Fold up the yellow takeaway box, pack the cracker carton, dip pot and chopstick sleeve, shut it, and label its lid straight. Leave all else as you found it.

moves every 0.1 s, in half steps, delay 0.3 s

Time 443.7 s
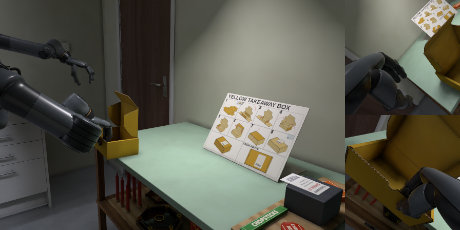C514 R429600528504600503579495562000t517538623i524553624m506551624r487549621e437558425 L387542594520598505405520476040t517481624i526425625m506425624r485425621e266491569

R606498459500498500500
R606498459
R605500461500498500500e504458459
R602500461
R603500460501498498500
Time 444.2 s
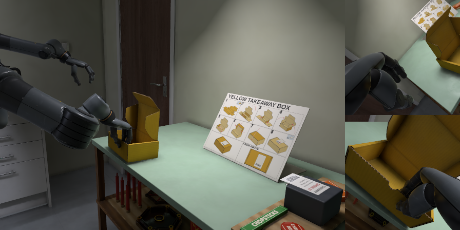C514 R453600519504600503577495563000t517538623i524553624m506551624r487549621e438549409 L387542593520598505405520476040t517481624i526425625m506425624r485425621e266491569

R607502457500498500500
R607502457500498500500m500495497r500494497
R603500460
R591502463
R578504469499498497500
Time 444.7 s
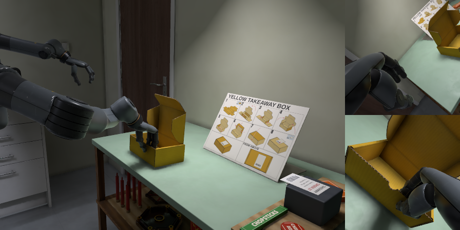C514 R481600508503600503576495565000t517538623i524553624m506551624r487549621e439540403 L387542593520598505405520476040t517481624i526425625m506425624r485425621e266491569

R558508477
R539514483e506494509
R521510490500500500500e502496504
hold
hold
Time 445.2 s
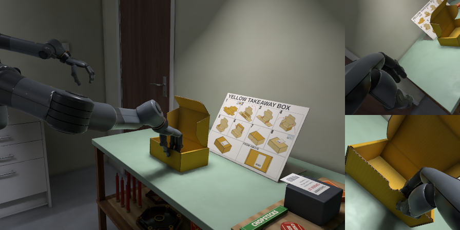C514 R502601500504600503575495566000t517538623i524553624m506552624r487549621e440538404 L387542593520598505405520476040t517481624i526425625m506425624r485425621e266491569

hold
R500504500t502513496i499492497m500498499r500497499 L500492500
R500506500t501500500i500499500m500499500r500499500 L500484500
Rt500499500i500501500m500501500r500501500 L500480500
R498502499t500499500i500502500m500502500r500502500 L500484500
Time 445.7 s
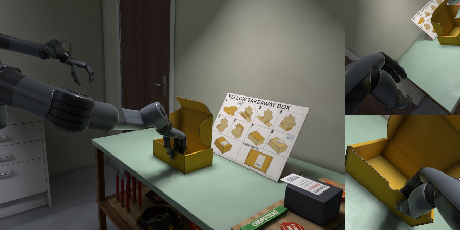C514 R504602499504600504574494567000t517538623i524553625m506552624r487549621e440538404 L387541593520598505405520476040t517481624i526425625m506425624r485425621e266491569

R498474499t500499500i500502500m500503500r500503500 L502490501
R500438500t500498500i500503500m500503500r500503500
R497418498t500492499i501509499m500510500r499512500
R490420490t500487500i501513500m500514500r499516500 L498498499
R488424479501500498500t500483500i502517500m500518500r498519500
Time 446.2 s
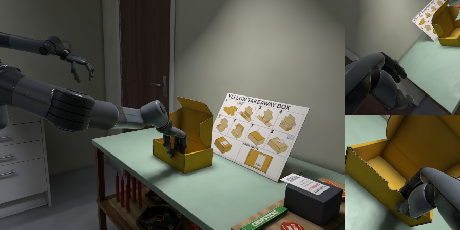C514 R504596499504600504575495566004t517535624i524556625m506555624r487552622e440535403 L387538594520598505405520476040t517481624i526425625m506425624r485425621e266490569

R491428464t500482500i502518500m500518500r498518500
R495430441505502496500t500482500i502518500m500518501r498518499
R502432416508502491500t500485500i501515500m500515500r499513500
R510434390514502487500t500491500m500510500r499511500
R513440383514500487500
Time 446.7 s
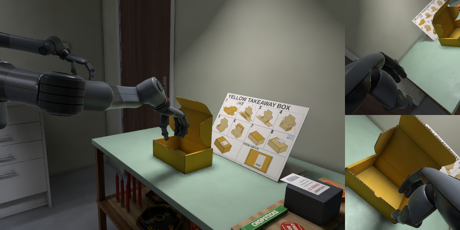C514 R501576491507600505575492566052t517512623i527581625m506580624r485580621e436523393 L387538594520598505405520476040t517481624i526425625m506425624r485425621e266490569

R509462424508500491500t500499500
R504486473
hold
hold
hold
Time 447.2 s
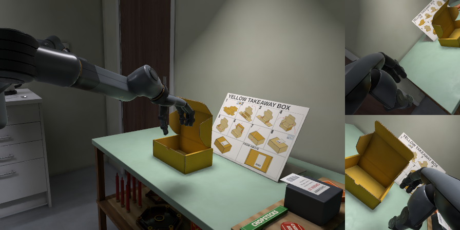C514 R503563470516598514574479564070t517503623i527589625m506590624r484590621e422506379 L387537593520598505405521476040t517481624i526425625m506425624r485425621e266490569

hold
L498500499
R498500499 L501502503
hold
hold
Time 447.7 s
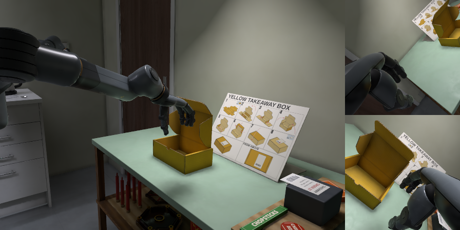C514 R504564470516598513574479564070t517503623i527589625m506590624r484590621e423506379 L387538593520598505405521476040t517481624i526425625m506425624r485425621e266490569

hold
hold
B501500496
B502500489
B503500481
